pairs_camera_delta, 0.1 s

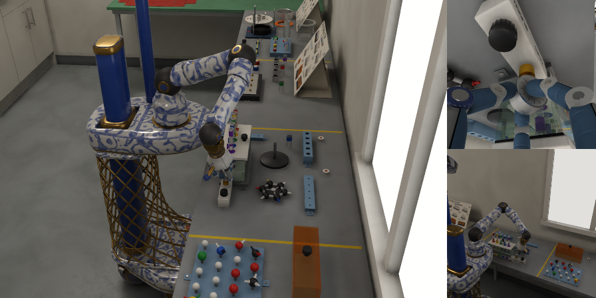R 9 95 1812, 21 57 79, -50 -63 59, 21, tips 0 -15 144, 14 6 145, -21 13 148. Base. Camera 1173, -1 -83 -55

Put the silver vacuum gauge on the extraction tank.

position x=-3 y=+1 z=+2 rotation rx=+5.9 ry=+15.2 rz=+20.2 grip=-16 thumb thumb_x=+1 thumb_y=+3 thumb_z=-1 index index_x=-15 index_y=+2 index_z=-5 middle middle_x=+19 middle_y=-9 middle_z=-10 | base forward=+0 left=+0 turn_left=+0.0
